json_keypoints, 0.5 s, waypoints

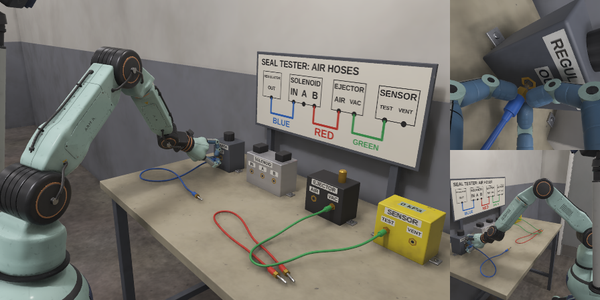R 646 228 904, 85 -1 -52, 25 -87 43, 13, tips 0 -18 132, 8 5 127, -14 8 132. Base. Camera -160 -843 1388, 59 75 -32, 79 -62 0
{"arm": {"points": [543.8, 229.1, 966.2, 641.9, 242.6, 896.5, 650.4, 213.6, 910.8], "thumb": [0.0, -17.7, 131.9], "index": [8.5, 5.4, 127.2], "middle": [-14.2, 8.1, 131.9]}, "base": [0.0, 0.0, 0.000]}

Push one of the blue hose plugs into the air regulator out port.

{"arm": {"points": [539.6, 230.0, 964.9, 636.8, 246.7, 893.4, 647.2, 211.0, 911.1], "thumb": [0.0, -19.2, 131.9], "index": [16.0, 9.4, 132.7], "middle": [-17.1, 9.3, 132.9]}, "base": [-0.5, 0.0, 0.000]}
